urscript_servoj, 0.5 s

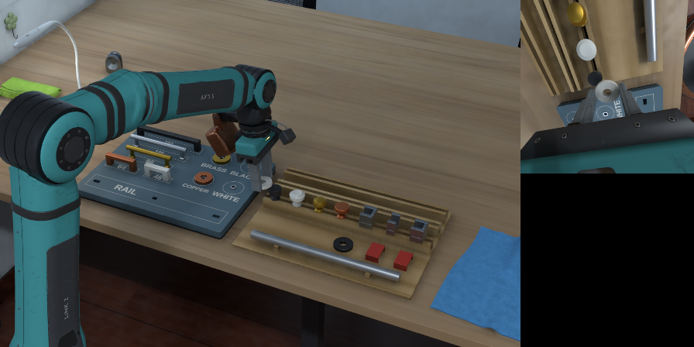R joints 19 5 107 -6 67 -97, 649 -222 839, -2 -9 -100, -99 17 0, 41. Camera -801 -661 1935, 78 24 -58, 28 -96 -2
servoj([0.3277, 0.0871, 1.8686, -0.1016, 1.1705, -1.6936])
rq_move(160)

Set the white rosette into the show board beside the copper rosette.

servoj([0.1699, 0.1264, 1.8665, -0.1693, 1.1538, -1.5041])
rq_move(252)
